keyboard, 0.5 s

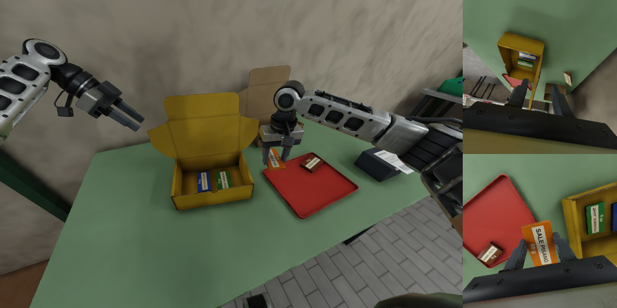R 141 348 370, 1 100 0, -99 1 -12, 52. L -283 233 410, 61 79 9, -19 3 98, 44. Base. Head -12 41. Camera 1253, 0 66 75, 100 0 0

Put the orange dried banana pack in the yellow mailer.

R> a139 r8 s11 q2 x3
